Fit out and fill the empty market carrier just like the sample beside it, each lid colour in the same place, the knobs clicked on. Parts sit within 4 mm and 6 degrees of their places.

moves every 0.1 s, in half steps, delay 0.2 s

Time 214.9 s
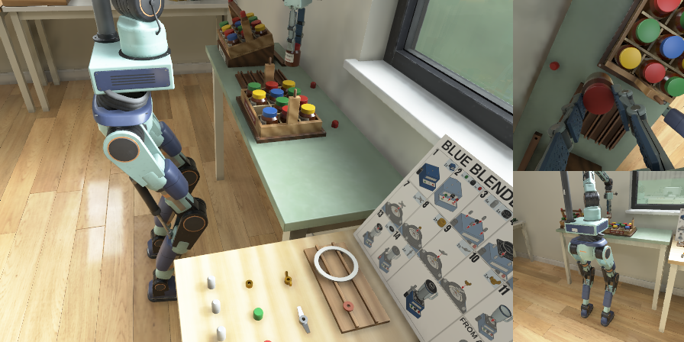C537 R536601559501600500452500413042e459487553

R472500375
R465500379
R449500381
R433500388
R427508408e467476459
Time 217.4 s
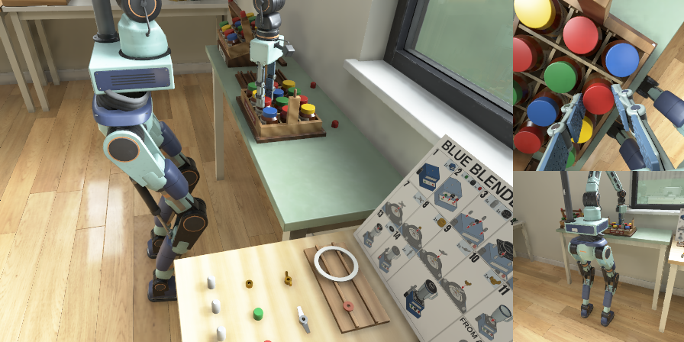C537 R512627508502600499451500413042e467484532

hold
R500498500
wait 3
R500500500500500500513
hold
hold
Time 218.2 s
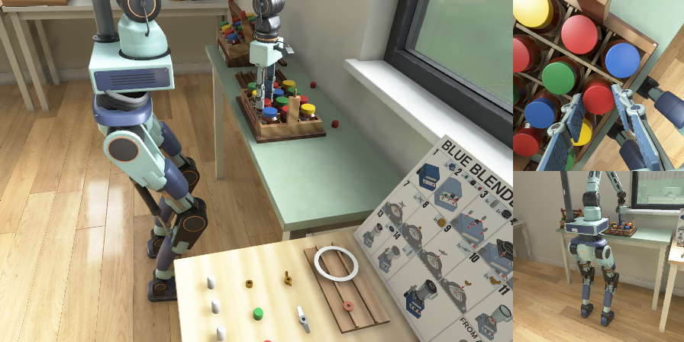C537 R512627508502600499451500413043e468484532

hold
R500494500
R500478500
R500450506500492500500
R503416520500478500500
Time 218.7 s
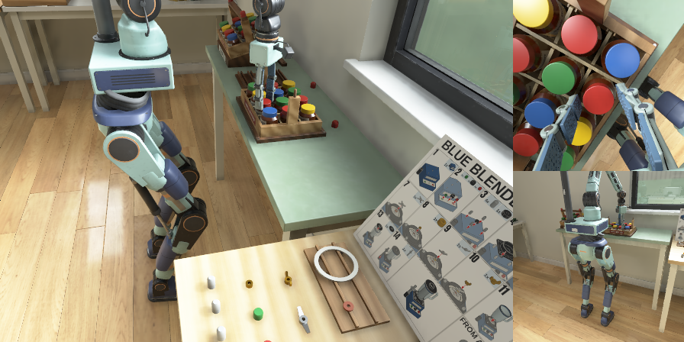C537 R512626508502600499451500413055e466483532

R505398540502464500500
R510404570502454502500
R515424594500446502500
R517446614500440502500
R517464624502438500500
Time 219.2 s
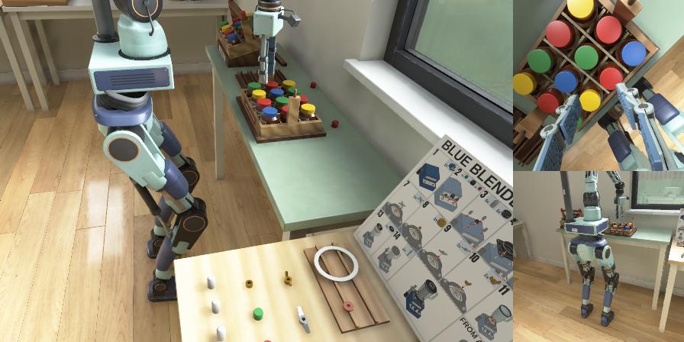C537 R514604520502600501478501402055e447474529

R517480624502436500500
R517492622502434502500
R517496620502434502500
R517498618502434502500
R515500614504436502500e525522547
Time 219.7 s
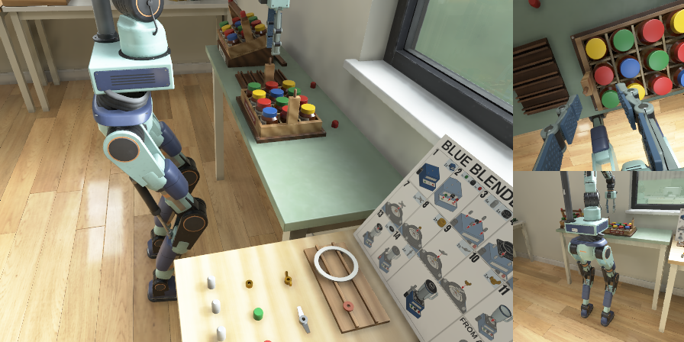C537 R518597552500600502537502407055e448476537

R517500614504436502500
R517500614502436500500
R517500614502436500500
R517500618502436502500
R519500622502438502500
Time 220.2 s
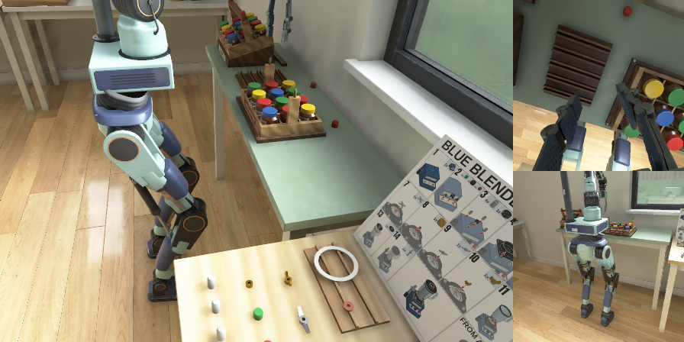C537 R523596583497600502584504445055e457484550

R520500628502438502500
R520500626502440500500
R520500628502442500500
R519506622502450500500
R517522604502460500500
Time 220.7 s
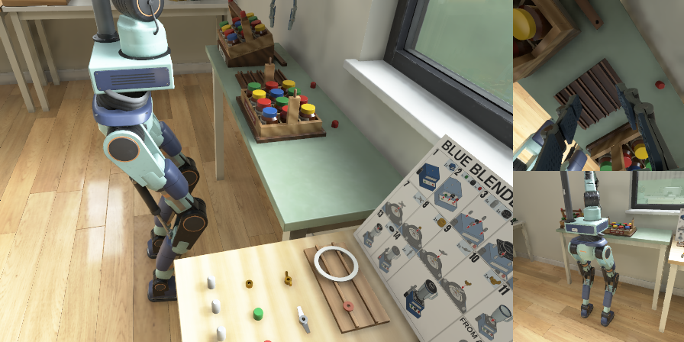C537 R528596620494600499600506506055e468502566

R512532578502470500500
R507534542502484500500
R504526516502492500500
R502514504
R502504500
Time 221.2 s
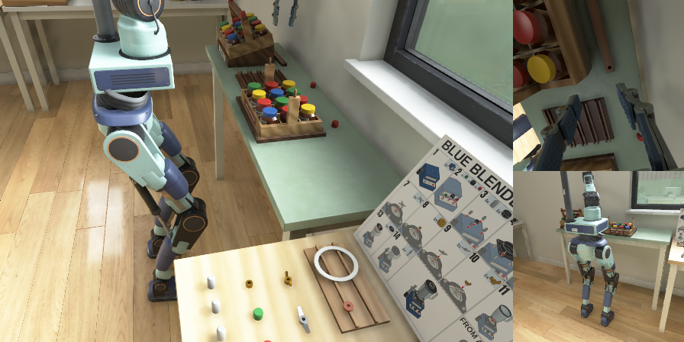C537 R530603637493600497595507530055e475521576

R502498498502500498500
R502498500
R500500500
B500501500
B500507500
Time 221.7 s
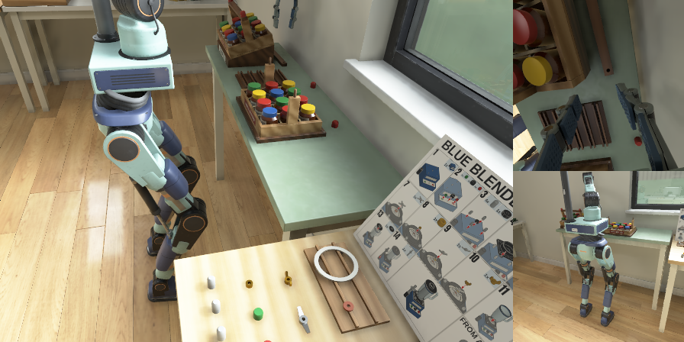C537 R531604638494600498595506531055e475520576

B499515499
B499523499
B499527499
B499529499
B499528499
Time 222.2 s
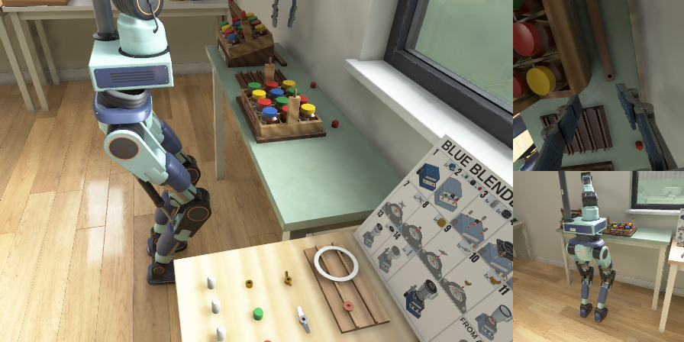C537 R528604644494600498595506531055e473520583

B499523499
B499516499
B499508499
hold
hold
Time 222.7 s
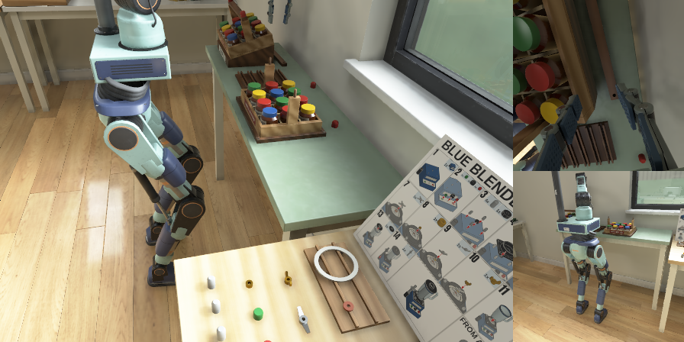C537 R525604655494600498595506530055e469520594

hold
hold
hold
R504514500502500500476
R510534502504500502500
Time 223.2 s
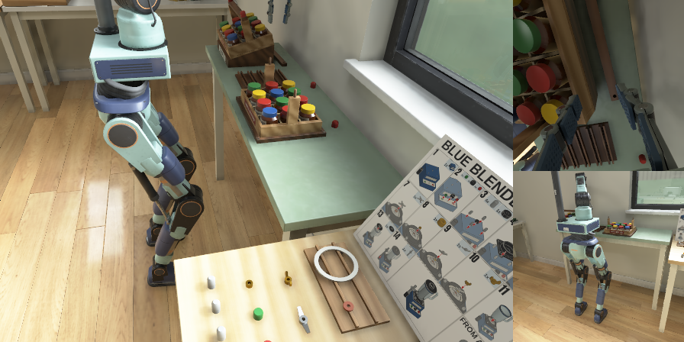C537 R525604655494600498595506530055e469520593

R520564501506500504500
R526586503510500504500
R522592503512500504500
R514576504510500504500
R506554502508500502500
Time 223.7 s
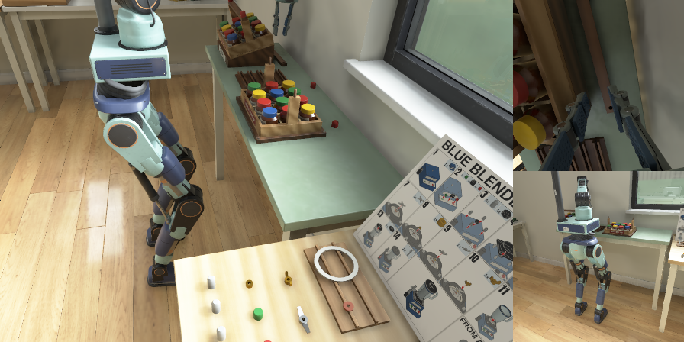C537 R530621656491599505595507531031e475528593

R504534500
R500514500
hold
R500500502
hold
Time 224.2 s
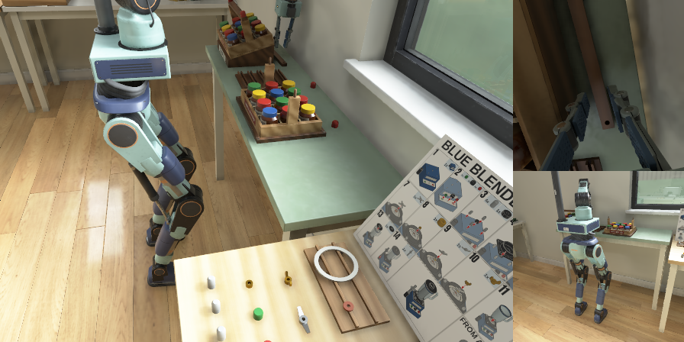C537 R531630656490599508595507531031e478532592

hold
R496516502
R492532504
R490550506
R494556504
R498546502
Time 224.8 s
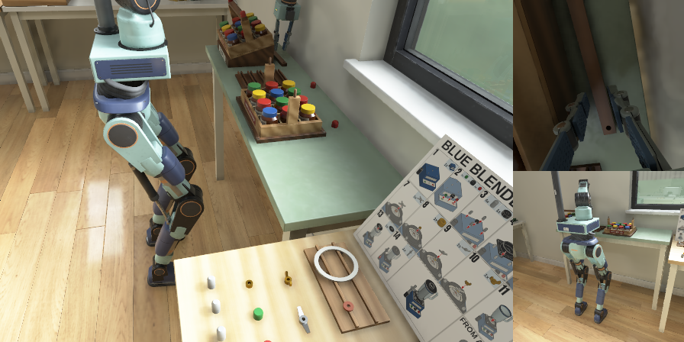C537 R529636657490599508595507531031e478535593

R500532500
R502514500
R500506500
hold
hold
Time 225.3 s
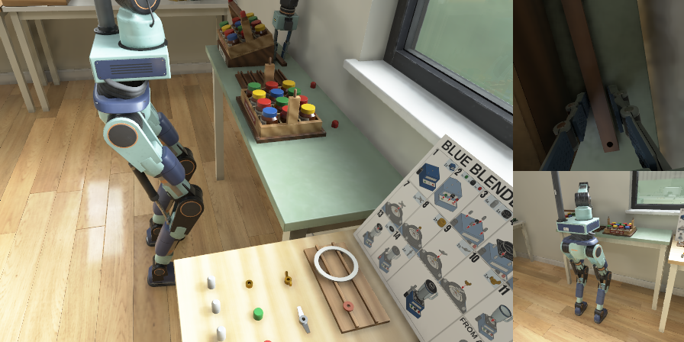C537 R529644657490599508595507531031e479539594

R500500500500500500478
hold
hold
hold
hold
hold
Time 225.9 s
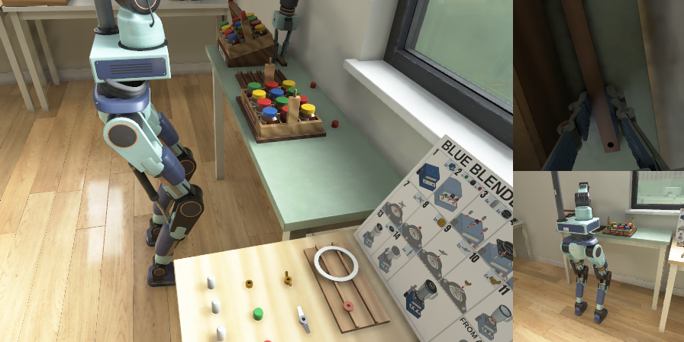C537 R529644657490599508595507531023e479539594

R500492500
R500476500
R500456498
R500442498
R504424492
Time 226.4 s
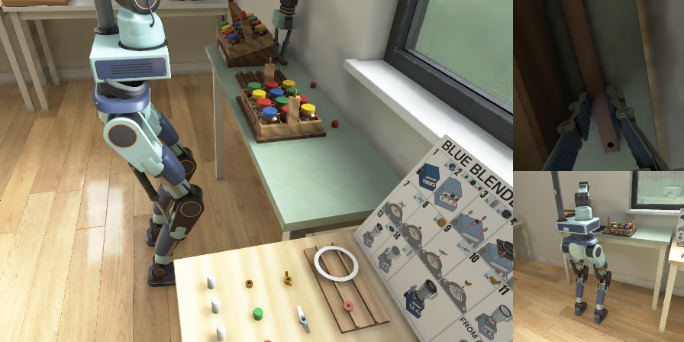C537 R529640657490599508595507531024e478536594

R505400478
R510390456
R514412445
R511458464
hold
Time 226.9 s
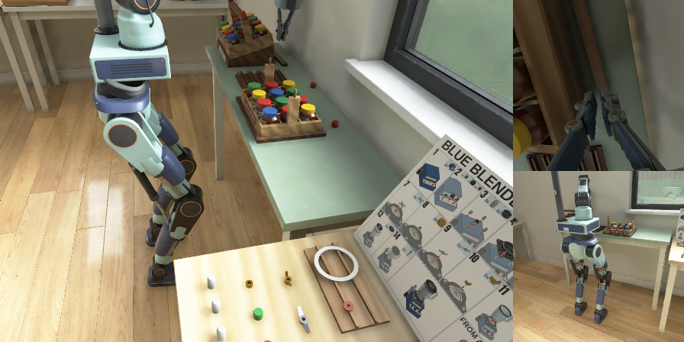C537 R531615649491599509595506531009e476519586

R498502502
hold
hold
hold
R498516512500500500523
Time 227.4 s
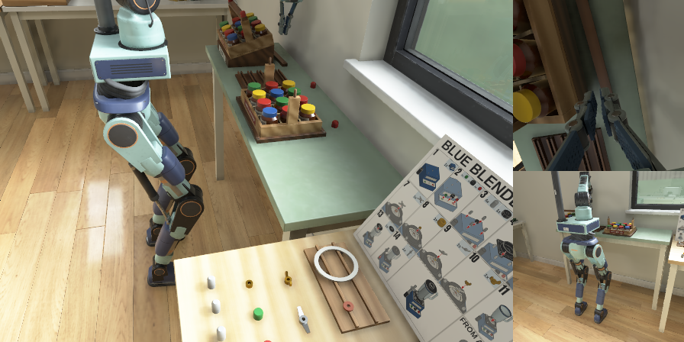C537 R532613648490599508595507531009e476518586

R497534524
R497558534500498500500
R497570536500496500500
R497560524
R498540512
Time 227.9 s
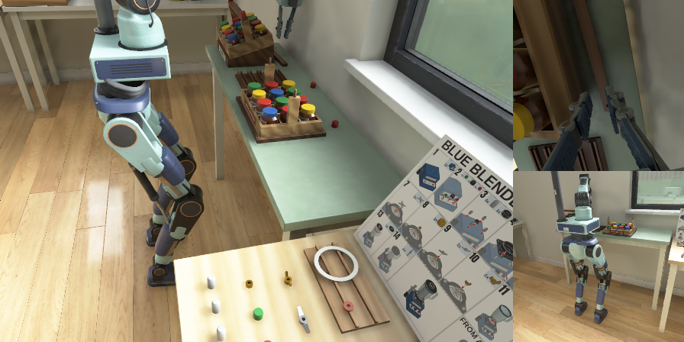C537 R531622653490599508594507532032e478528590

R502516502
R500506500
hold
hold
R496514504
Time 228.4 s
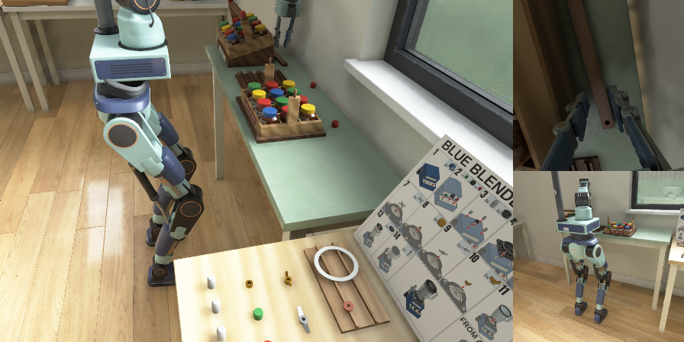C537 R531630655490599508594507533032e478532591

R494532506
R492550506
R494556502
R498548502
R500532500
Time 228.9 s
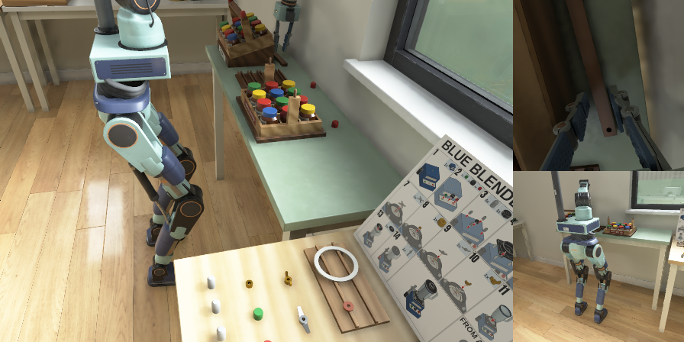C537 R529638656490599508594507533032e479537593

R500514500
hold
R500500500
hold
R500500500500500500478
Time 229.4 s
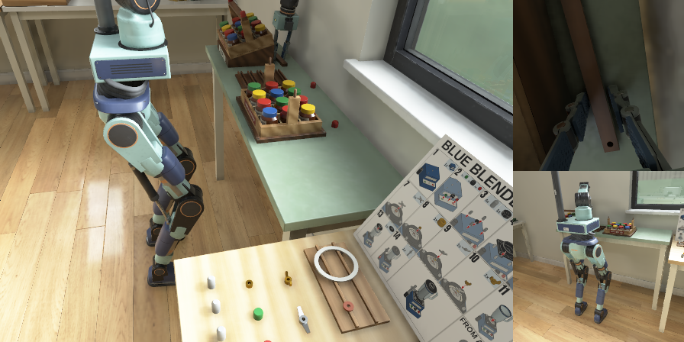C537 R529644656490599508594507533032e479539593

hold
hold
hold
hold
hold
hold
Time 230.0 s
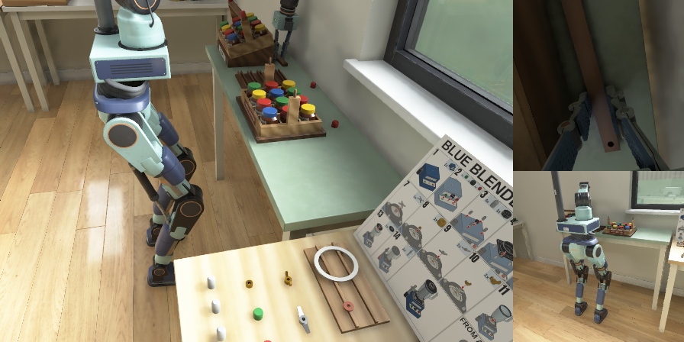C537 R529643656490599508594507533023e479539593

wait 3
R500498500
R500486500
R500472500
R500462500
R500456500
R500446498
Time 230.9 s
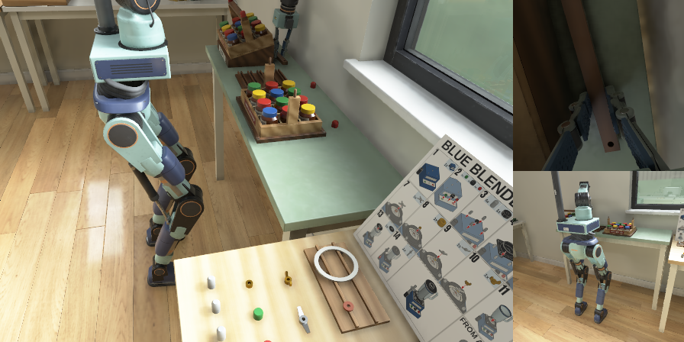C537 R529640656490599508594507533023e479536593

R502434494
R503412478
R505398460
R508396436
R511412416500500500500
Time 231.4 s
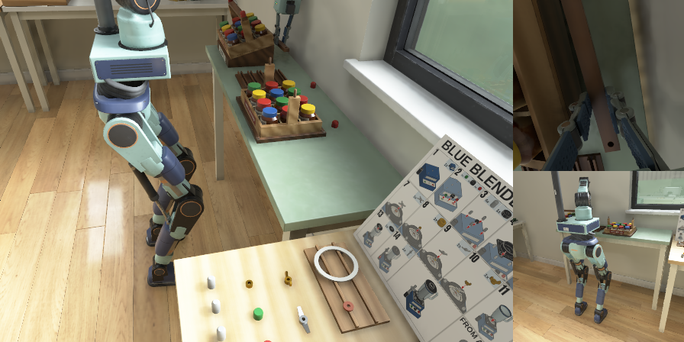C537 R530621653490599508594507533023e476522588

R514432397e482420441
R514446387
R512462382498502500500
R514476377
R512486376
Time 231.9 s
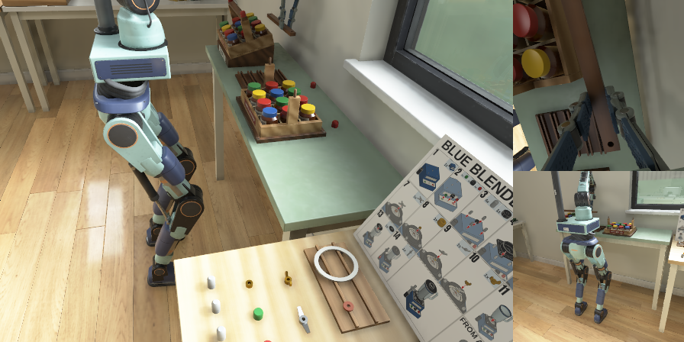C537 R534600625491599509595505532023e472500571

R512490374500500500500
R508496374500502500500
R506498374
R504500378
R502500376498502498500
